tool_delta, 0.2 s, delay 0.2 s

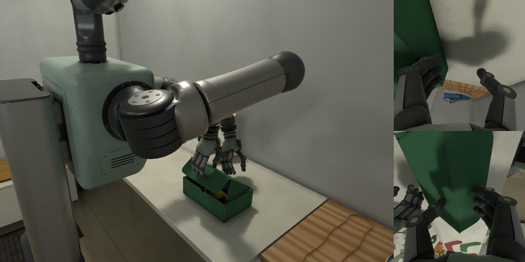R 55 527 905, -1 99 15, -76 9 -64, 55, tips 0 -38 145, 23 35 147, 0 35 147, -23 36 147. L 197 619 1055, 20 85 -48, 78 16 60, 70, tips 0 45 145, 23 -42 147, 0 -43 147, -23 -43 147. Base. Camera 702, 1 38 93, 100 -2 0

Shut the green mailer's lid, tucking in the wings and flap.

R500485509511500499501t500499500i500499500m500500500r500500500 L514491516500499499501t500500500i500499500m500501500r500500500 B500500500
